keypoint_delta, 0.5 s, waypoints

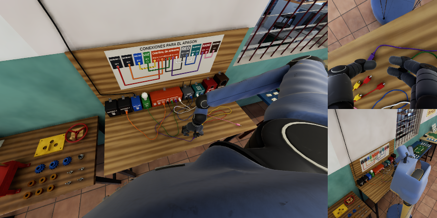R 213 827 345, -1 100 0, -98 -1 20, 27, tips 0 -26 159, 15 25 160, -15 23 160. Base. Head -20 54. Camera 879, 0 81 58, 100 0 0

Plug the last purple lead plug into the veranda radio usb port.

R528532486488500484511501514t500502499i500498499m500500500 B500500500
